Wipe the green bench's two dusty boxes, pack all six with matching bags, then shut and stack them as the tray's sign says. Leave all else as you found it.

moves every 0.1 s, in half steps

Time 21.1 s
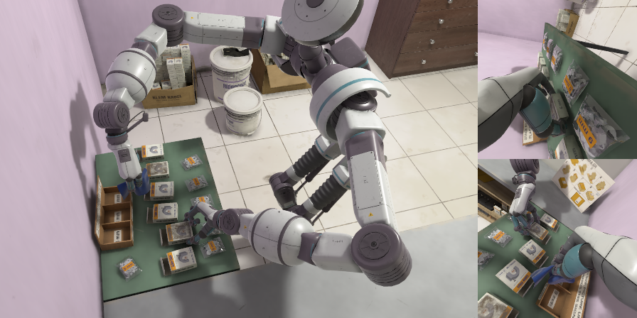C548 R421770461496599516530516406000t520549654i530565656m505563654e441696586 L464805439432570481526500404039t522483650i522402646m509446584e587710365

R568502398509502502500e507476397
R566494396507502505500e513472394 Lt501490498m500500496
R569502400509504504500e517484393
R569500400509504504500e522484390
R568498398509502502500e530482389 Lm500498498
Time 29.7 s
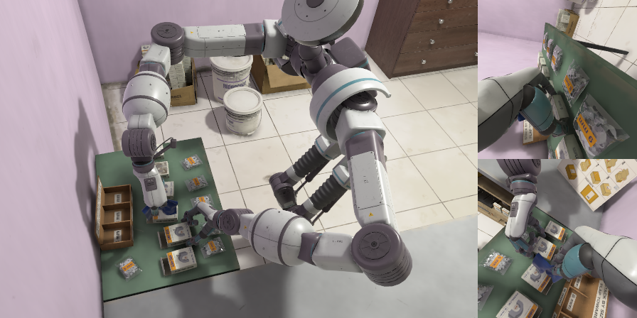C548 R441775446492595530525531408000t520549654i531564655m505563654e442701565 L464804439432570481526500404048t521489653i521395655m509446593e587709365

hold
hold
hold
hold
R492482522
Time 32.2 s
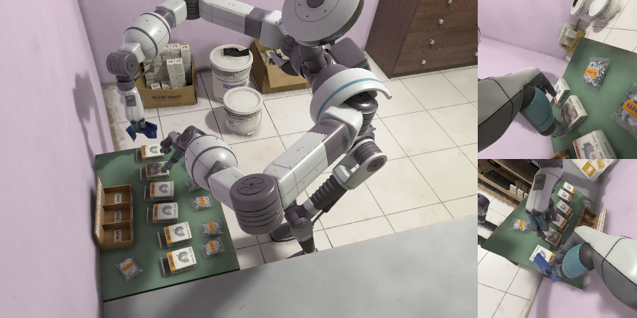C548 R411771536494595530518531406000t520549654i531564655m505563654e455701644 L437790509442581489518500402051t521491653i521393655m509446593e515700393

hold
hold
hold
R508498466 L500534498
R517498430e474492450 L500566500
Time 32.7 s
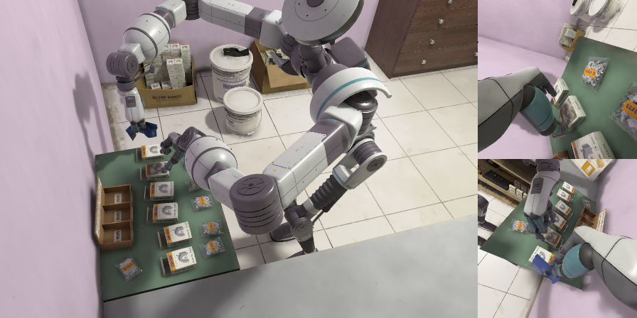C548 R412771533495595530517531406000t520549654i531564655m505563654e455701643 L437794509442581489518500402051t521491653i521393655m509446593e515701393

R525498396e464492425 L502580500
R528498381e461494412 L499564496t500498500
R533498372e461496401 L500536498t501496497i500504498
R533498372e464494397 L502512500t502492491i501507493
R532502376e471494398 L502500502t503489483i502509487
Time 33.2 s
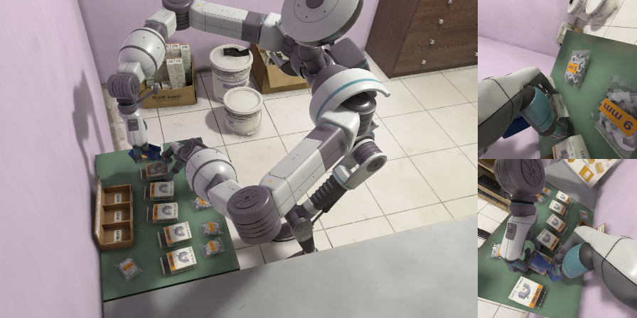C548 R419771503495595531517531407000t520549654i531564655m505563654e445699620 L437805509442581489518500402041t522484647i522399650m509446593e514713394

R529514385e475506399 Lt502492486i501505491
R522548421e485518434 Lt501494502i500503505m500500499
R514584469 Lt497501514i500507508m500501496
R503590518 Lt498499513i501511505
R502582544 Lt498495506i501513500m500500496
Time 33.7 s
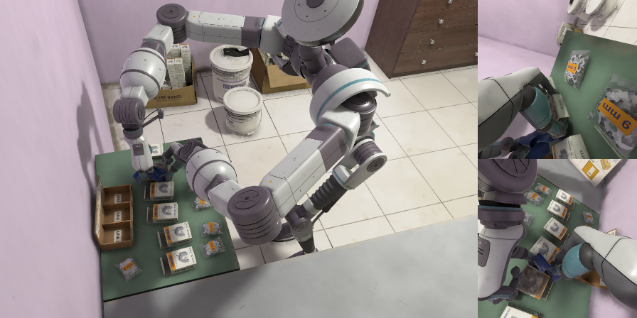C548 R423786491495595531517532407000t520549654i531564655m505563654e442705606 L437805509442581489518500402041t521485652i522401652m509447590e514713394

R498564553e509528545 Lt501490501i501510498m500500496
R499552549 Lt501488497i501510495m500500496
R496540543 Lt502487495m500500496
R495530538 Lt502488496m500500496
R496516523 Lm500500496
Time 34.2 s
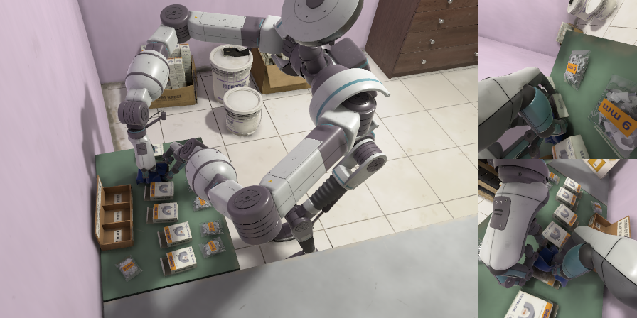C548 R422796502495595530517531406000t520549654i531564655m505563654e444711616 L437805509442581489518500402039t522483650i522401649m509446583e514713394

hold
Lm500499497
R500508502
hold
Li501511498m500499498
hold
R502508498
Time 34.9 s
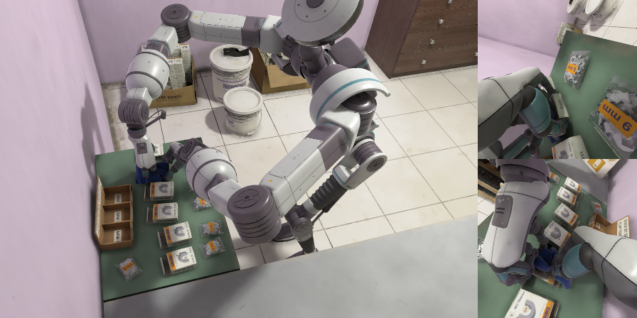C548 R422796503495595530517530406000t520549654i531564655m505563654e444711617 L437805509442581489518500402040t522484650i522401648m509445578e514713394

R503506483
R503506485
R499506514
R493506550e512496543
R489506569e517494556
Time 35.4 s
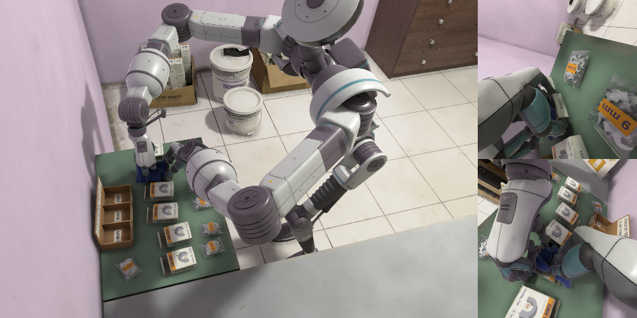C548 R422796506495595530517531406000t520549654i531564655m505563654e445711618 L437805509442581489518500402040t521483650i522401648m509445578e514713394

R491506563e516496550
R503508538
R513506504
R516506468
R516506442
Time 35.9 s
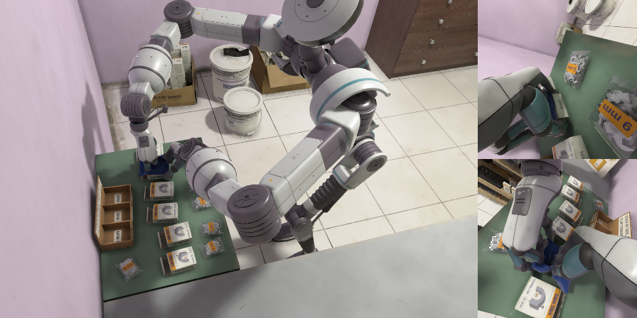C548 R423796509495595530517531406000t520549654i531563655m505563654e446711624 L437805509442581488518499402040t521484650i522401648m509445578e514713394

R514506432e483502442
R514506442e486500450
R516506468e493498473
R516506501e501500504
R507506535e508500533
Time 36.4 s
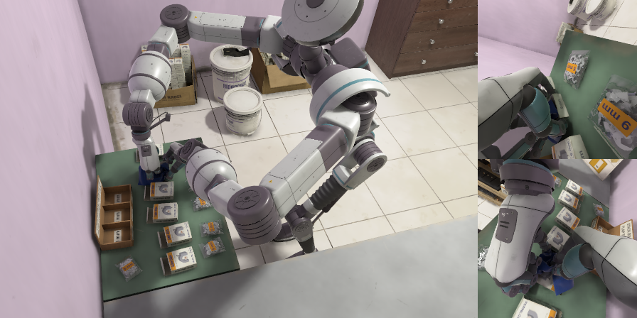C548 R427796501495595530517531406000t520549654i531564655m505563654e444710615 L437805509442581489518500402040t522484650i522402648m509445578e514713394

R495506560e514498550
R489506569
R493506560
R505506538
R514506508
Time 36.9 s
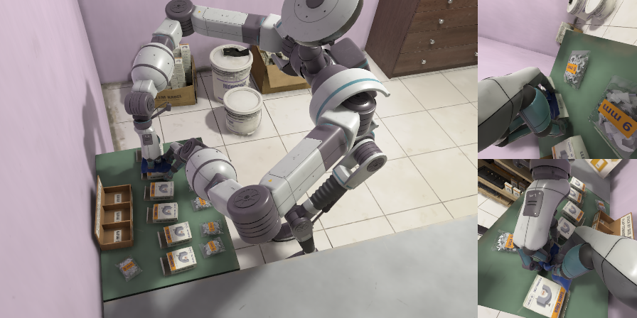C548 R426796514495595530517530406000t520549654i531564655m505563654e448710627 L437805509442581489518499402040t522484650i522402648m509445578e514713394

R517506470
R514506444e485502452
R514506432e480496437
R515506440e484498446
R518508468
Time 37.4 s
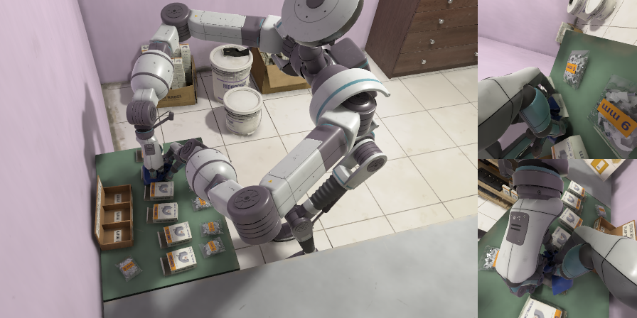C548 R430796501495595531517531406000t520549654i531564655m505563654e444710617 L437805509442581489518500402040t522484650i522402648m509445578e514713394

R514504501
R505504538
R495504560
R491506569
R493506560e518496552
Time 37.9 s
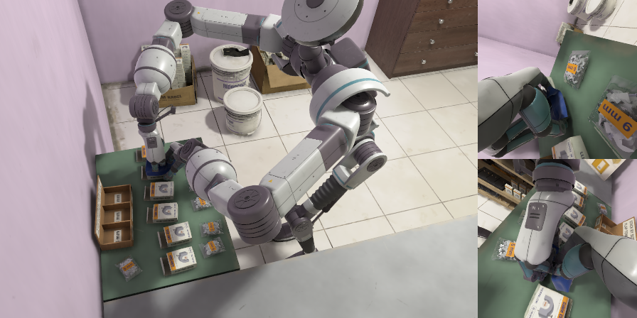C548 R430796511495595530517530406000t520549654i531564655m505563654e447710625 L437805509442581489518500402040t522484650i522402648m509445578e514713394

R503506536
R511506504
R515506471
R516506446
R516504434e481502441
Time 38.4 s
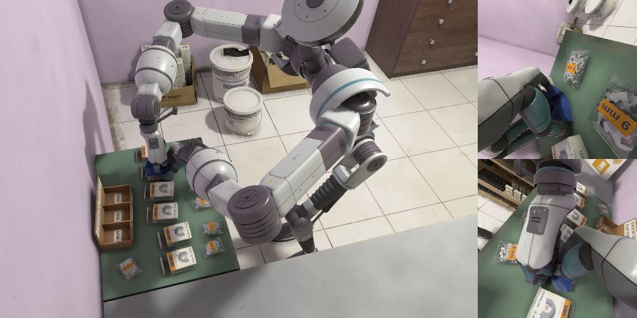C548 R432796507495595530517531406000t520549654i531563655m505563654e447710624 L437805509442580489518499402040t522484650i522402648m509445578e514713394

R514504442e484498446
R512504467
R508506500
R500504535
R493504558
